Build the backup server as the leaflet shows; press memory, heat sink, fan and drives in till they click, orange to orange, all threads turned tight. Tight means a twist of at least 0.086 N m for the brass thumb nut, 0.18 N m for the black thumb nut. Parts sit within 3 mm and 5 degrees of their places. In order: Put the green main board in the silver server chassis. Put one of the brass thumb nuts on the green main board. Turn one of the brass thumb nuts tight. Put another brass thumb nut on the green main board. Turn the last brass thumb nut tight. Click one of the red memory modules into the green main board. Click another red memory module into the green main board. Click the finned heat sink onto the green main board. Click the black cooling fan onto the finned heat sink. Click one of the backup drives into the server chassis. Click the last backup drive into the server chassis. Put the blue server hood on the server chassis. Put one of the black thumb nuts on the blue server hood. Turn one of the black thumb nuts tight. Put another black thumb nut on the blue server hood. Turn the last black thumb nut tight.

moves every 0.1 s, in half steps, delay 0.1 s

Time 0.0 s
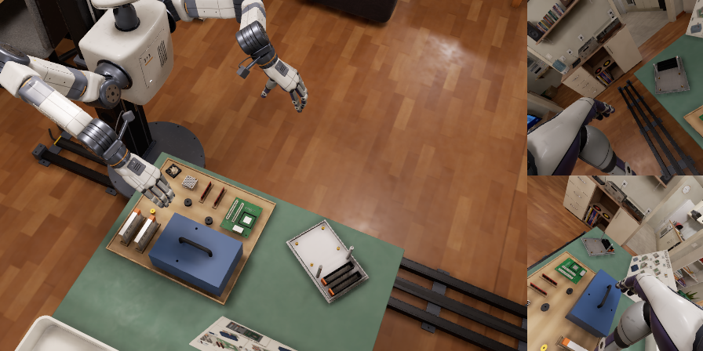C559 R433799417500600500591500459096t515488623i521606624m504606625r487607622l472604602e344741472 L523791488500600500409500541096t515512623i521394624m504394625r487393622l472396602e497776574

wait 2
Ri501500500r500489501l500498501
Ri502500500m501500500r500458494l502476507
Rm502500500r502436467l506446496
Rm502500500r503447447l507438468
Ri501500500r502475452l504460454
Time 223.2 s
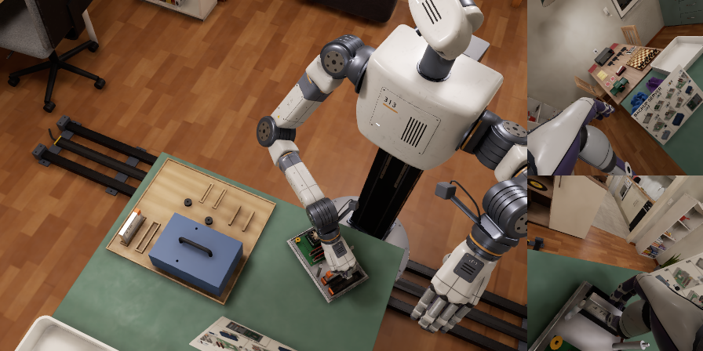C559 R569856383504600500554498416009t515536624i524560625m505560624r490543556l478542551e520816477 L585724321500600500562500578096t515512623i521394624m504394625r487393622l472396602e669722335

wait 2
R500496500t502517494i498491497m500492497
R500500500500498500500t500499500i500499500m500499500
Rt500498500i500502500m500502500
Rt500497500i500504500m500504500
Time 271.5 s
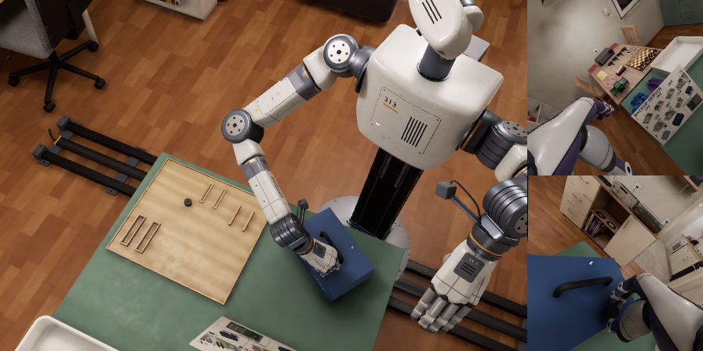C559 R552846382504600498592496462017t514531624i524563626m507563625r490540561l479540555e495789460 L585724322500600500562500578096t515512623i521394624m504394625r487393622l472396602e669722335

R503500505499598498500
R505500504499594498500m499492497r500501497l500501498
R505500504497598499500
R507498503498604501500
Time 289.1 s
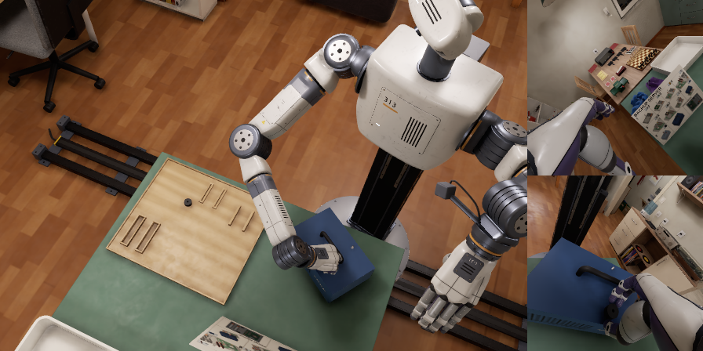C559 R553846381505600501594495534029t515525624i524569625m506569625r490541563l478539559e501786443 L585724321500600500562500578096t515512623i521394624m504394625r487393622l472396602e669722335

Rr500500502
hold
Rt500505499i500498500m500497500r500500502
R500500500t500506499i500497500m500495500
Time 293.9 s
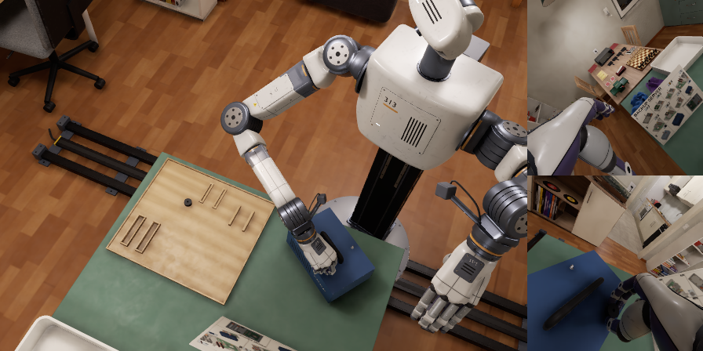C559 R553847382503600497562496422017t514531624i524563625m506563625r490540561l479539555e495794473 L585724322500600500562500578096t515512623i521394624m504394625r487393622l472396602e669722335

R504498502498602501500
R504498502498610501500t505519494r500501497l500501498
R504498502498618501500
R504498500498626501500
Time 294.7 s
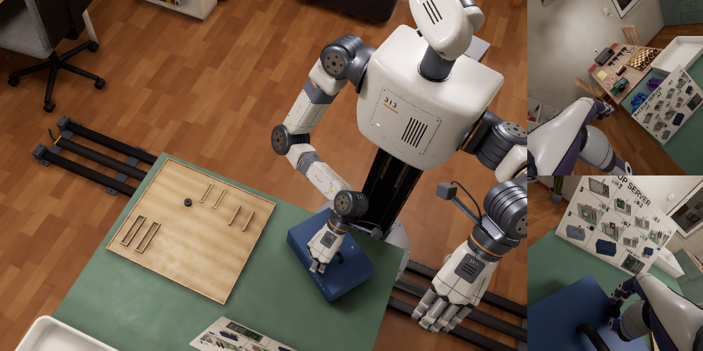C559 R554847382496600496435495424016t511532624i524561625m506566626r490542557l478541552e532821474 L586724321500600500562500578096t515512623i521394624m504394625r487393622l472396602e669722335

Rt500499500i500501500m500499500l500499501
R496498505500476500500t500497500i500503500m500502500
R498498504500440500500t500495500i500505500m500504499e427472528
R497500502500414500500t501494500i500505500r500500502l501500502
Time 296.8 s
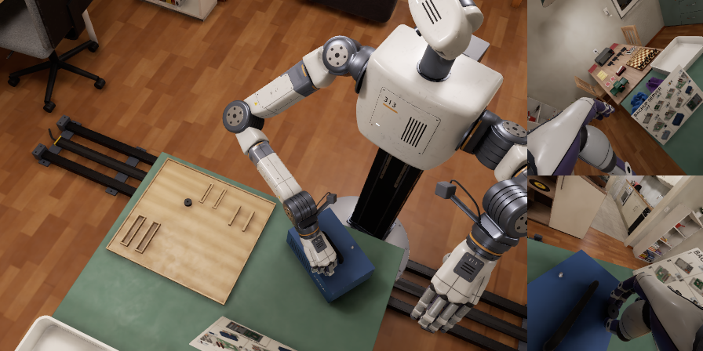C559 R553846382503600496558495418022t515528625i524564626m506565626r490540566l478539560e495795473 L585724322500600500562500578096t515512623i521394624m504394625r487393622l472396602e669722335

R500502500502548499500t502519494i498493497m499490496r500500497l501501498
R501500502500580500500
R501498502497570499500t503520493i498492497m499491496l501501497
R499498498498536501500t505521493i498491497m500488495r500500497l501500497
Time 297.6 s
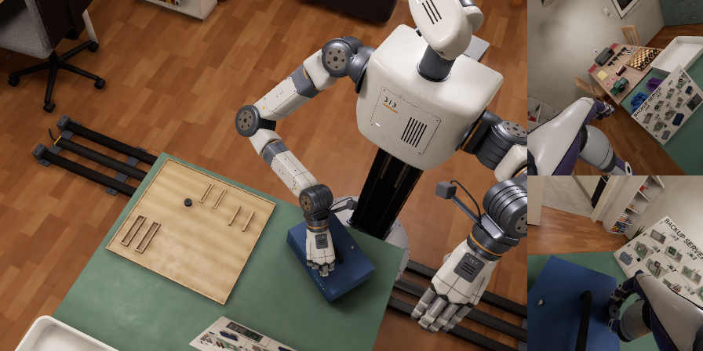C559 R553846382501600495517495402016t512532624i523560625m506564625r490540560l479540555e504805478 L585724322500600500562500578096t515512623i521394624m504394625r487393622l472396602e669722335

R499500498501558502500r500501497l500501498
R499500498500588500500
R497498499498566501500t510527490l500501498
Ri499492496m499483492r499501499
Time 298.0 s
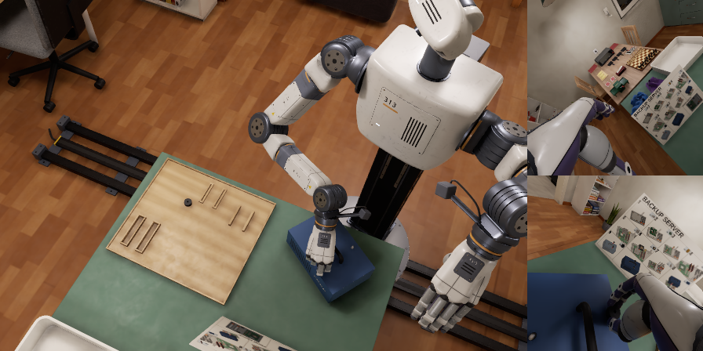C559 R554846382499600495474495403015t508532623i523559625m506565626r490541557l479541552e516814478 L586724322500600500562500578096t515512623i521394624m504394625r487393622l472396602e669723335

Rt514526490m499482492r499501499l500501499
hold
R496498500500502500500
R499498498500536500500
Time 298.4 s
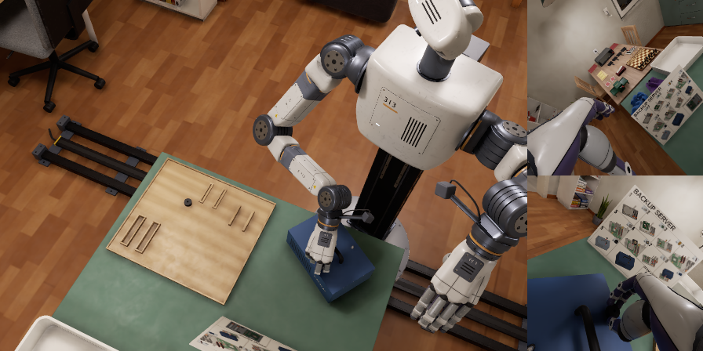C559 R553847382499600495473495404014t510533623i525560624m505565626r490542557l478542551e517815478 L585724322500600500562500578096t515512623i521394624m504394625r487393622l472396602e669722335

R499498498501582502500
R499498498501580502500t514525490i496491497r500501499
R499498498500544500500e544514476
hold
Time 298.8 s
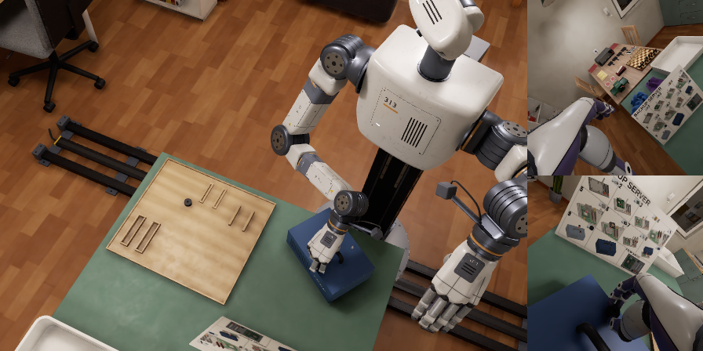C559 R554846382497600496435495425014t509533623i525560624m505565626r490543556l478542551e531821473 L586724321500600500562500578096t515512623i521394624m504394625r487393622l472396602e669722335

R497498502t516526490
hold
R497498502501500502500t511517495i498494498m500488495
Rt503504499i499498499m500497499
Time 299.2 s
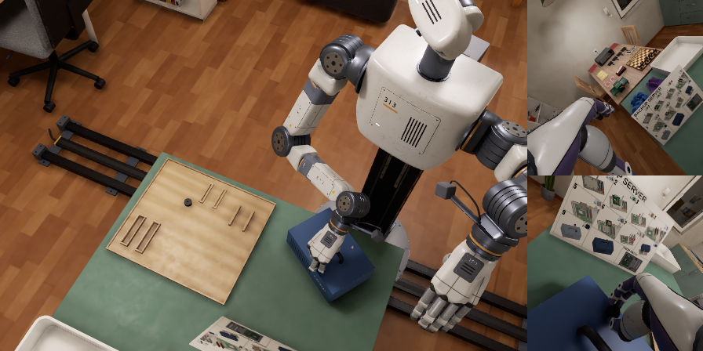C559 R554846382497600496434495425014t510533623i525560624m505565626r490543556l478542551e531821473 L585724322500600500562500578096t515512623i521394624m504394625r487393622l472396602e669722335

Rt500498500i500501500m500501500
Rt500497500i500504500m500503500
R497500502500486500500t501493500i500507500m500505499r500500501l500500501
R497500502500440500500t504493500i500508500m500505499r500498504
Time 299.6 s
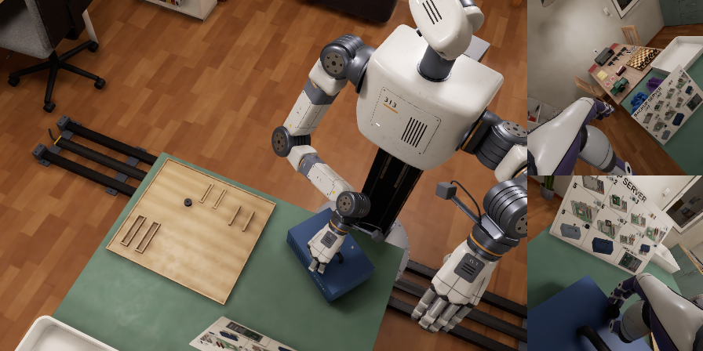C559 R553846382497600496436495423022t509529624i525564625m505568626r490543556l478542551e530820473 L585724322500600500562500578096t515512623i521394624m504394625r487393622l472396602e669722335

R497502502500398500500t505495501i499507501m501501500r500499503l501498505e386446541
R497500502500376500500t504498501i499502501r500498506l500499504
R498500501501376497500r500499505
R500498500501384497500t501501500r500500504l501498503
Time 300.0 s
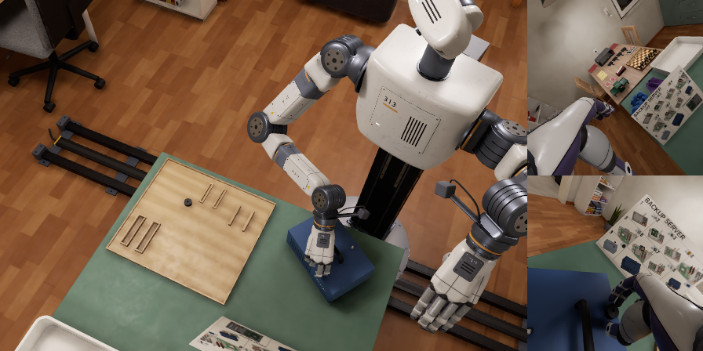C559 R553847382499600496509496400030t514524624i524569625m506569626r490540562l478540556e507807478 L585724322500600500562500578096t515512623i521394624m504394625r487393622l472396602e669722335

R500498500500396496500r500500502l501498503
R497496499498426497500r500500502l501499503
R497496499498466497500r500500502
Rr500500502
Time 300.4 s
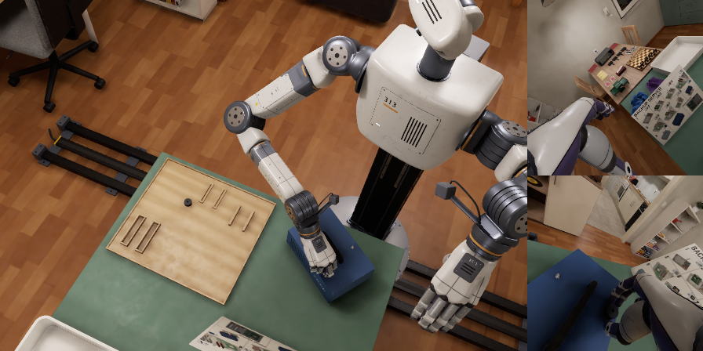C559 R553846382502600496557495418029t514525624i524569625m506569626r490540565l479539559e495795474 L585724322500600500562500578096t515512623i521394624m504394625r487393622l472396602e669722335

R501500502499498498500
hold
hold
R499500498t501505500i500495500m500494500
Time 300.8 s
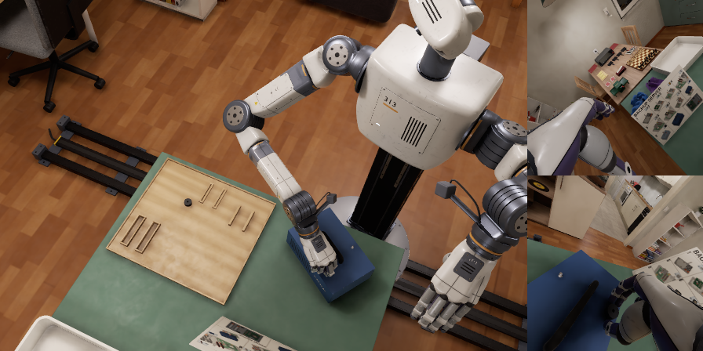C559 R553846382503600496557495418029t514525624i524569625m506569626r490540566l479539559e495794474 L585724322500600500562500578096t515512623i521394624m504394625r487393622l472396602e669722335

R499500498
Ri500495500m500494500
R500500500500498500500t500504500i500495500
R500500500t500499500i500494500m500499499
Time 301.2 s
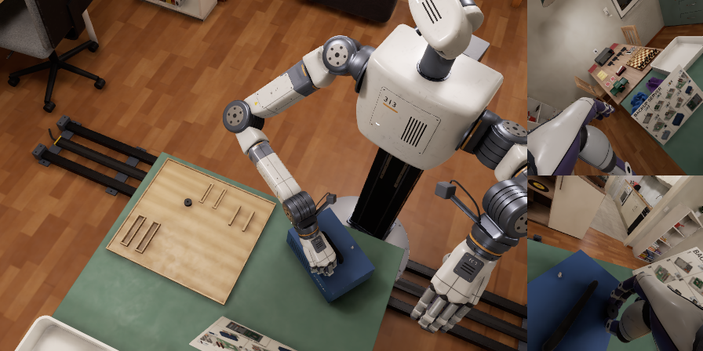C559 R553846382503600496557495418021t515528624i524564626m506564626r490540566l479539559e495794474 L585724322500600500562500578096t515512623i521394624m504394625r487393622l472396602e669722335

R500500500500506500500t500505499i499497499m500496498
R503502501502538499500t501516495i498493497m499491496r500500497l500500498
R504502502502574499500t502521493i498492497m499489496l501500497
R501498502500576500500t503521493i498491497m499489496r500500497
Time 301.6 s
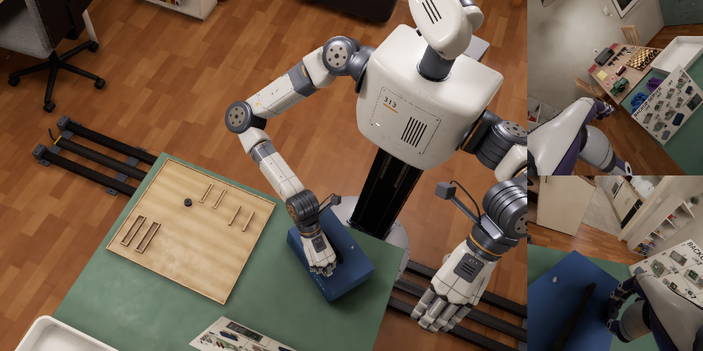C559 R553847382503600496535495407017t512530624i524561625m506564625r490540564l479539558e499800477 L585724322500600500562500578096t515512623i521394624m504394625r487393622l472396602e669722335

R498498501498544501500t506523492i498491497m500487495r500500497l501501497
Rt509524491i498489496m500485493r500500497
Rt511525491i498489496m499484493l500500498
Rm499484493r500500497l500500498
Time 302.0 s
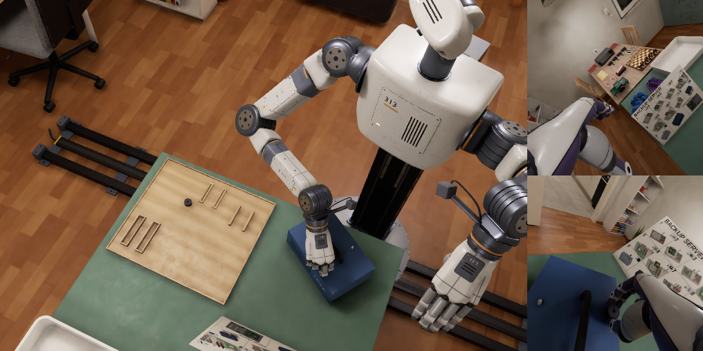C559 R553847382502600495517495402015t510532623i525560625m506563625r490540561l479540555e504804479 L585724322500600500562500578096t515512623i521394624m504394625r487393622l472396602e669722335

R497498499500506500500t511525490i497489496l500500498
R499500498501544502500
R502500499501586502500t512525490r500501498l500501498
R500498500500578500500e574554490
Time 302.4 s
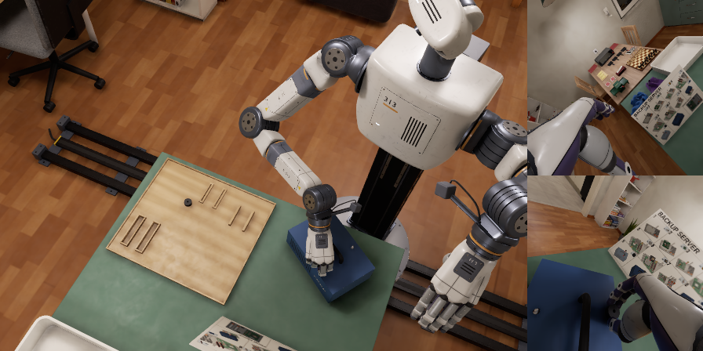C559 R553847382500600495489495401014t507533623i525560625m507564626r490540559l479540553e512811479 L585724322500600500562500578096t515512623i521394624m504394625r487393622l472396602e669722335

Rt517525491r500501498
Rt519525491i497489496l500501499
R500498500501502502500
Rt521525490r499501499
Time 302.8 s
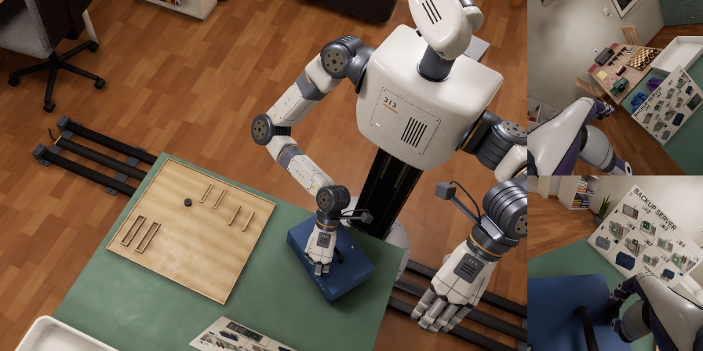C559 R553847382500600495473495404014t506533623i525560625m507563626r490541557l478541551e516814478 L585724322500600500562500578096t515512623i521394624m504394625r487393622l472396602e669722335

hold
R501498502500524500500
R502498499500570500500t522526489i497488495m498484492r500501499
R506498498500586500500
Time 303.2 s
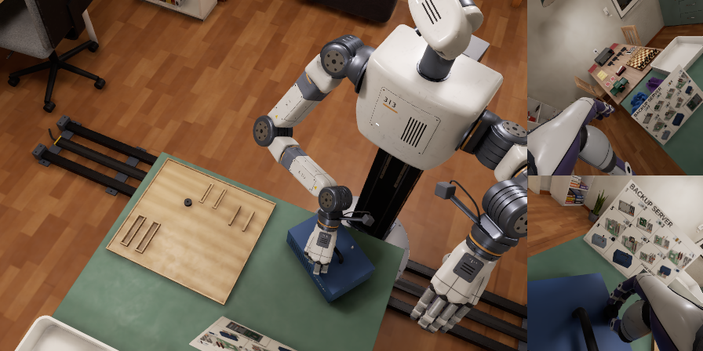C559 R552847382498600496454495411012t508533623i525561625m506559624r490542556l478542551e522817476 L585724322500600500562500578096t515512623i521394624m504394625r487393622l472396602e669722335

R509498499500556500500i496485494m499490495
hold
hold
R506498498500502500500i495484494
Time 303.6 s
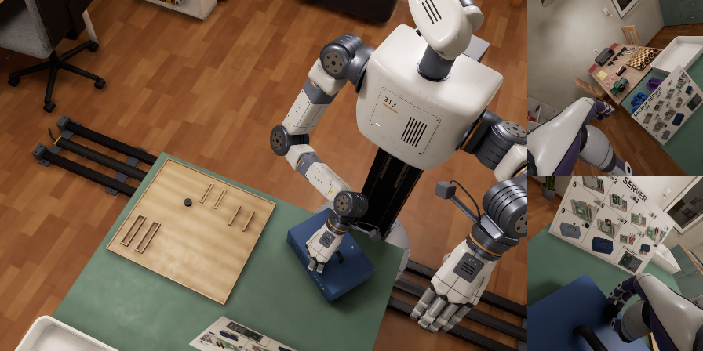C559 R552847382497600496435495424012t507534622i526561625m505559624r490543556l478542551e530820474 L585724322500600500562500578096t515512623i521394624m504394625r487393622l472396602e669722335

Rt515520493i496486495m500492497
Rt507508499i498495499m500497499
Rt500499500i500501500m500501500
Rt501497500i500503500m500503500
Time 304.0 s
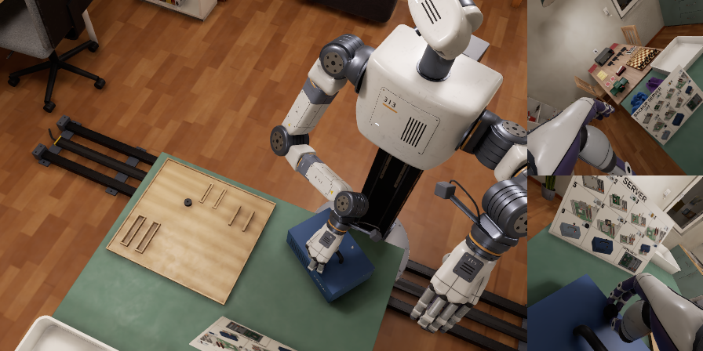C559 R553847382497600496434495425013t505533623i526562625m505561625r490543556l478542551e531820473 L585724322500600500562500578096t515512623i521394624m504394625r487393622l472396602e669722335

R504498500500496500500t502495500i500505500m500504500
R503500498500456500500t507492501i500507500m500507500r500499502l500499501e449480516
R502500499500410500500t509492502i498506500m501508500r500498506l501498505
R497500502502382499500t507495501i498503500m501507500r500499505l500499504
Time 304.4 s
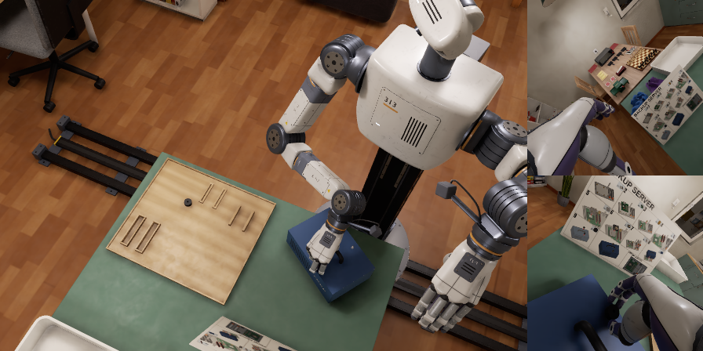C559 R554847382497600496460495409028t511526623i526569625m505568625r490542558l478541552e521816476 L586724322500600500562500578096t515512623i521394624m504394625r487393622l472396602e669722335

R495500503501374497500t504499501i498500500m501502500r500499503l500499503e367410519
R496500500500382496500m500499500r500498503l501498503
R496498500498392497500r500498504l501498503
R496496498498416497500r500499503
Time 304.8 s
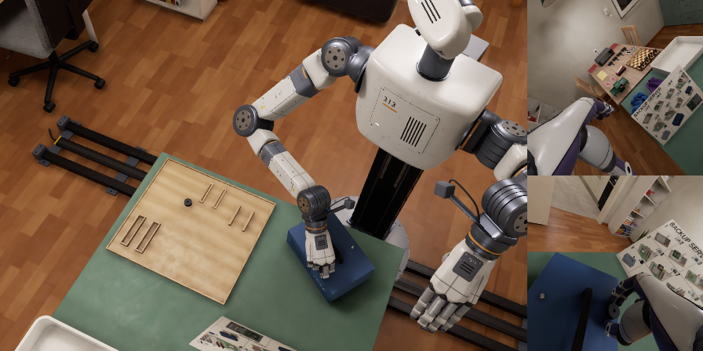C559 R553847382501600496540496408030t514524624i524569625m506570625r490539563l479538557e498799476 L585724322500600500562500578096t515512623i521394624m504394625r487393622l472396602e669722335

R496496498499454498500r500500502
Rl500501501
Rr500501501
Rr500501501l500501501
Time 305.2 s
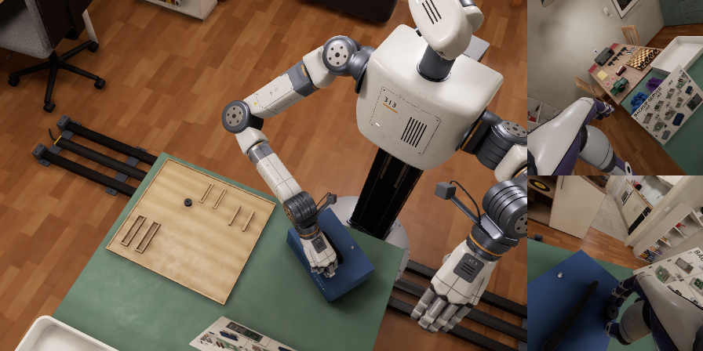C559 R553846382503600496558495418030t514525624i524569625m506569625r490539565l479538558e494794473 L585724322500600500562500578096t515512623i521394624m504394625r487393622l472396602e669722335

Rt501505500i500496500m500496501r500501501l500500501
hold
Ri500495500m500496500
R498500501499500498500t500499500i500495500m500494500
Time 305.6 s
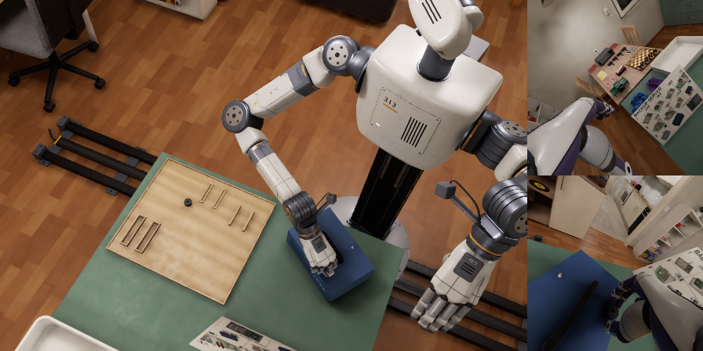C559 R553846382503600496557495418022t515528624i524565625m506566626r490540566l478539559e494794473 L585724322500600500562500578096t515512623i521394624m504394625r487393622l472396602e669722335

Rt500499500i500495500
Ri500500499m500495500
R500502500501504502500t501509498i499496499m500496498r500500499
R501502502503534501500t502520494i498491497m500492496r500500497l501501498
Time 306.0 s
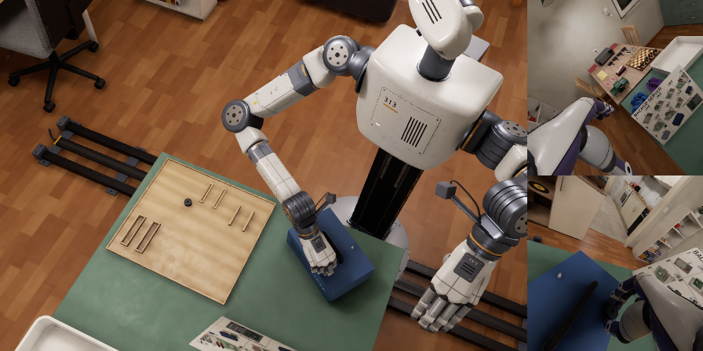C559 R553846382503600496557494418020t515528624i524564625m506562626r490540566l478539559e494794473 L585724322500600500562500578096t515512623i521394624m504394625r487393622l472396602e669722335

R502502503502570499500t502525491i498488496m500490494
R501500502500578500500t503520494i499490497m500490496r500500497l501501497
R497498499498548501500t505521493i499490497m499487495r500500497
Rt508523492i498489496m499484493l500500498
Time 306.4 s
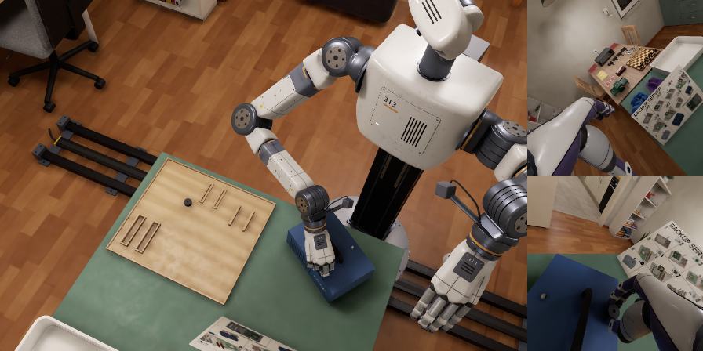C559 R553846382502600495518495402017t510531623i524561625m507565626r490540562l479540556e502803478 L586724322500600500562500578096t515512623i521394624m504394625r487393622l472396602e669722335

Rt510525491r500500497l500500498
Rl500500498
R497498499500504500500r500501497l500501498
R500500500501540502500
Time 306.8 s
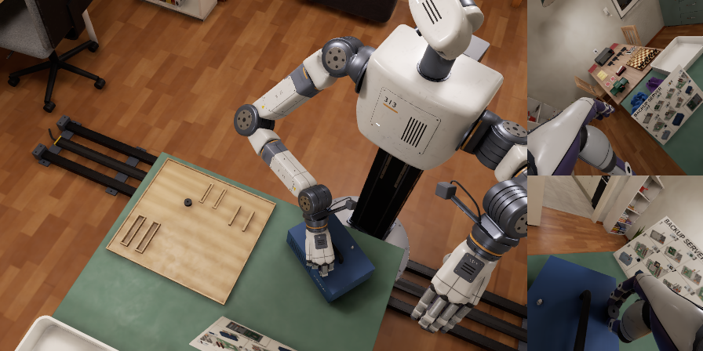C559 R553846382502600495516495401016t511531623i524560625m507564625r490541559l479540554e503804478 L585724322500600500562500578096t515512623i521394624m504394625r487393622l472396602e669722335

R500500500501584502500t511525490i497489496r500501498l500501498
R498498501500580500500
R496498500498540501500t515524491m498483492r500501498l500501498
hold
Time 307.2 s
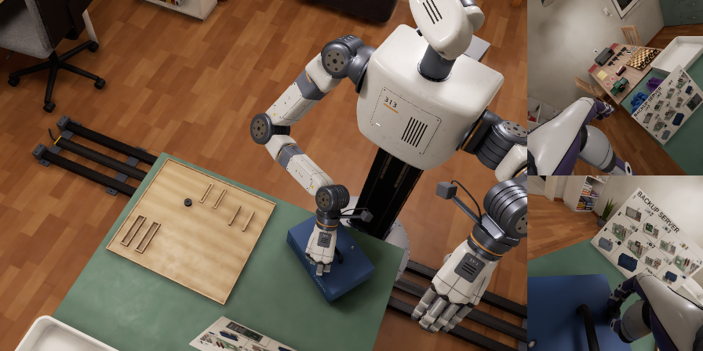C559 R554846382500600495473495404014t507533623i524558624m507565626r490542557l478541552e516814478 L586724321500600500562500578096t515512623i521394624m504394625r487393622l472396602e669722335

Rt519524491i498492497
hold
R494498499501520502500t520524491i497491497m499482492r499501499
R496500498501566502500e565532472
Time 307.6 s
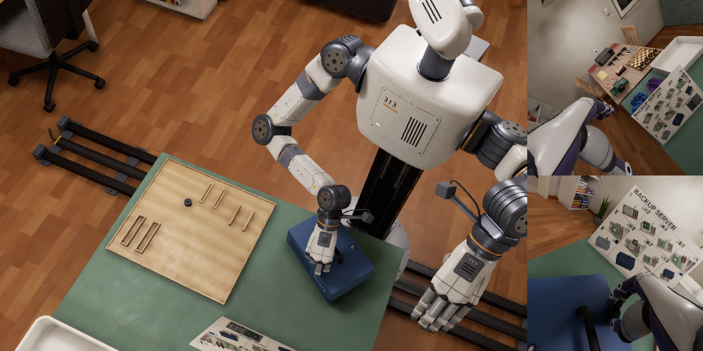C559 R554846382499600495469495405014t508533623i525558624m506565625r490542556l478542551e517815478 L585724322500600500562500578096t515512623i521394624m504394625r487393622l472396602e669722335

R496498498501588502500t520525490i496491496
R497498499501560502500
R495500503501524502500
R499498506500504500500t493514495i499493498m500484494
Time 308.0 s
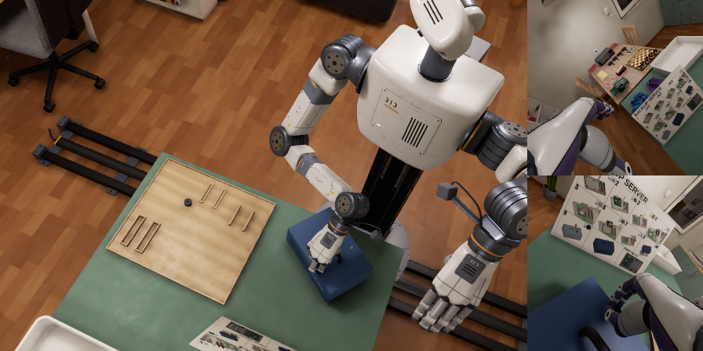C559 R553846381497600496434495425000t527548618i522556623m505562625r490543556l478542551e530820472 L586725321500600500562500578096t515512623i521394624m504394625r487393622l472396602e669722335

R503498508t492509496
Rt495506498
Rt494501500i500494498m500490495r500500502l500499501
Rt492487504i501504500m501499498r500498506
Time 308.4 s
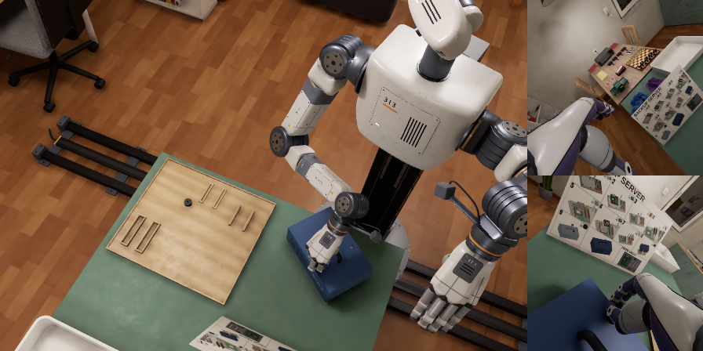C559 R553846381497600496433495426000t525551618i523556624m505561625r490543556l478542551e530820472 L585724321500600500562500578096t515512623i521394624m504394625r487393622l472396602e669722335

Rt490476506i501511501m501506499r501497507l501498505
R504502507502494499500t490473507i501512502m501508500r500498507l501498507
R502504506503458501500t488471506i500509501m500508500
R497508507501410502500t487472505m500504500r500501503e399458539
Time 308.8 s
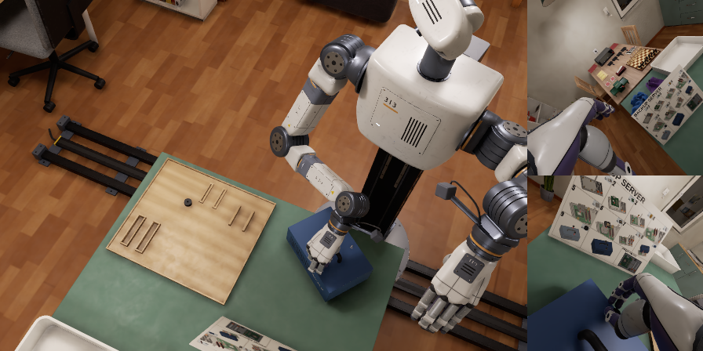C559 R553846382497600496441496419024t517529624i524568626m506568625r490540564l479539558e527819474 L586724322500600500562500578096t515512623i521394624m504394625r487393622l472396602e669722335

R497500502500380500500t495490501i500501500m500501500r500500502l500500502e367430538
R497500502499372498500t501502500
R500498500498380497500t503507500
R500498500498390497500m500499500
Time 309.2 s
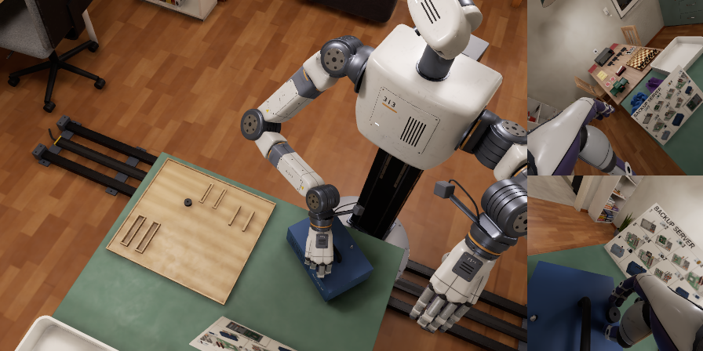C559 R553847382500600496520496402033t514522624i524569626m506570625r490540566l478539560e503804478 L585724322500600500562500578096t515512623i521394624m504394625r487393622l472396602e669722335

R499494498498412497500
R496494498498448497500
Rt500503500
hold
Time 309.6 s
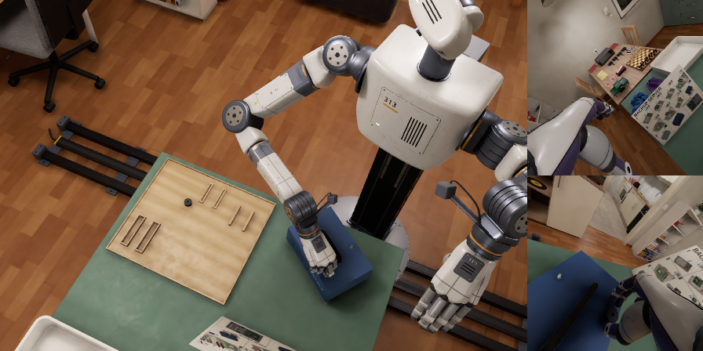C559 R553847382503600496557495418031t515523625i524569626m506569625r490540566l478539560e494793473 L585724322500600500562500578096t515512623i521394624m504394625r487393622l472396602e669722335

Rt500503499
Rt499503499
Rt499504499
R497500499t500502500i500494500m500496501
R493500504t500501500
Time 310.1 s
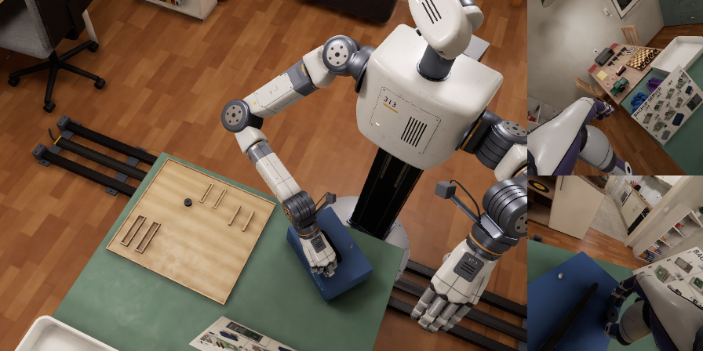C559 R553846382503600496557495418031t515523625i524569626m506569625r490540566l478539560e494793473 L585724322500600500562500578096t515512623i521394624m504394625r487393622l472396602e669722335

R491500508i500494500m500495500
Ri500494500m500494500
Ri500499500m500494500
Rt500501500i499497499m500499500
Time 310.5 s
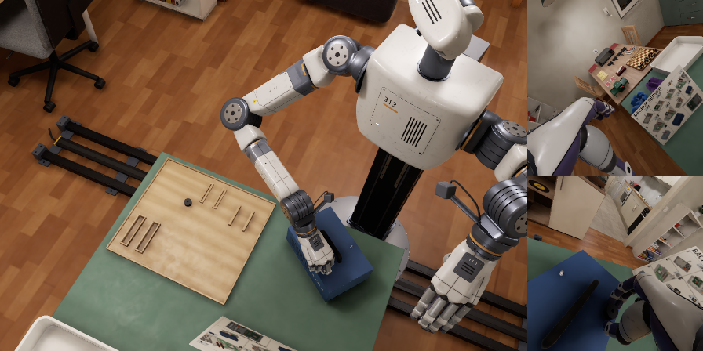C559 R551846383503600495557494418024t515524625i524564626m506563626r490540566l478539560e493793474 L585724322500600500562500578096t515512623i521394624m504394625r487393622l472396602e669722335

R499502503502514499500t500508499i499494498m500497498r500500499l501500499
R502502503503548501500t501517496i498490497m500493496r500500497l501500498
R502502503501578502500t502525492i498485495m499488494l501500497
R499498503498568501500t503525491i497485495m499487494r500500497
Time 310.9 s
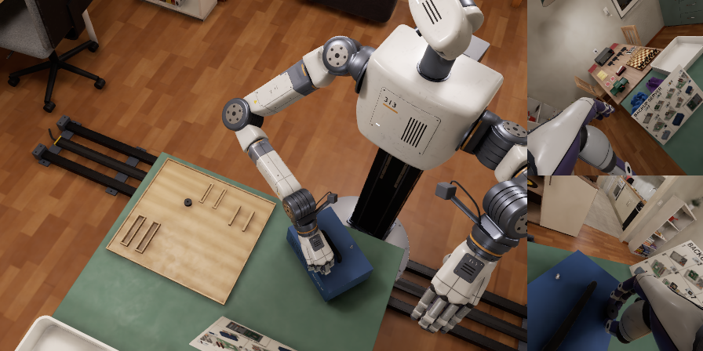C559 R552847383502600496539495408018t513529624i524562626m507562625r490540564l479539558e498799478 L585724322500600500562500578096t515512623i521394624m504394625r487393622l472396602e669722335

R498498501498536501500t507526490i497484494m499485493r500500497l501500497
Rt510525491i497485495m499484493r500500497
Rr500500497l500500498
Rt512526491m499484493r500500497l500500498
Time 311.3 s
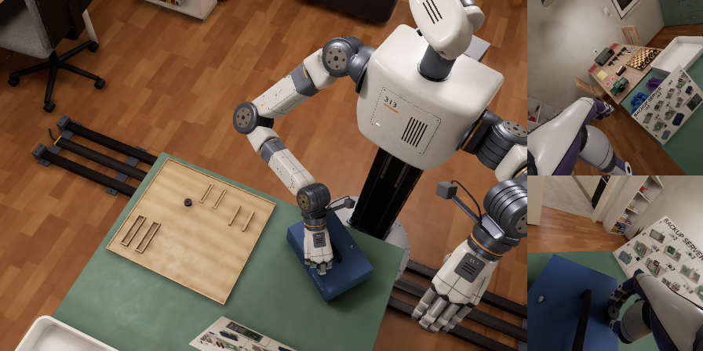C559 R552846383501600495517495402016t509530623i524560625m506562625r490540561l479539555e502803479 L585724322500600500562500578096t515512623i521394624m504394625r487393622l472396602e669722335

R497500502500516500500
R498500501500560500500t513526490r500501497l500501498
R500500500501588502500e583566492
R497500502501566502500
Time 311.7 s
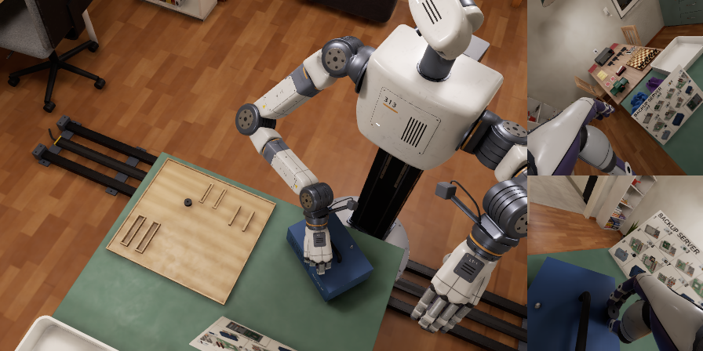C559 R552846383501600495492495400015t511531624i524558625m507564626r490540558l479540553e511811479 L585724322500600500562500578096t515512623i521394624m504394625r487393622l472396602e669722335

Rt512525490i498489495m498480490r500501499l500501499
hold
R492500503
R492500503500504500500t513525490i497490496r499501499l500501499
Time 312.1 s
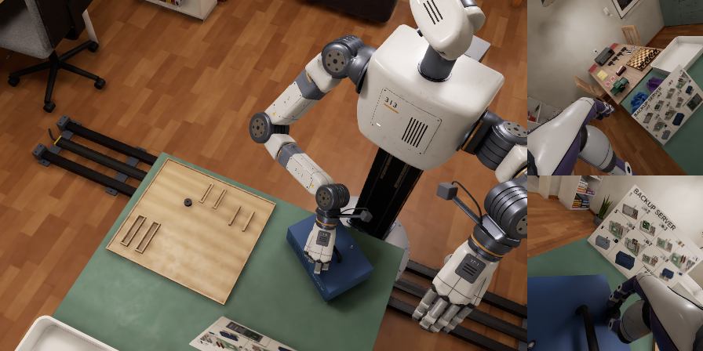C559 R552846383499600495474495404015t512531623i525557625m507565626r490541557l478541552e514813479 L585724321500600500562500578096t515512623i521394624m504394625r487393622l472396602e669722335

R496500500500538500500
R497500499501584502500
R497498499501582502500t514525491r500501500
R496498500501546502500t517525490
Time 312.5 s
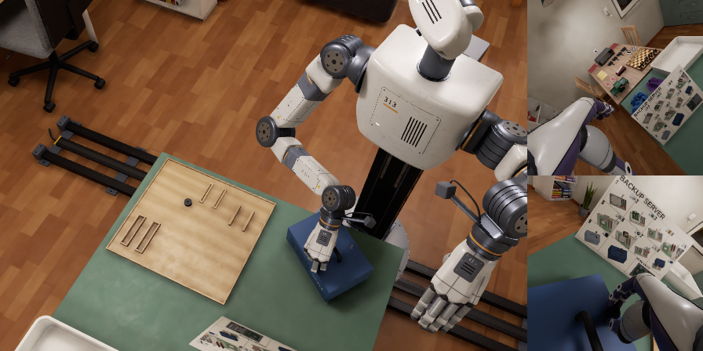C559 R553846383498600495443495418013t512532623i525555624m506565626r490542556l478542551e527819475 L585724322500600500562500578096t515512623i521394624m504394625r487393622l472396602e669722335

Rt509522491i497493497m499478489
Rt498514495i498493498m499476489
Rt493514494i498491497m499483493
hold
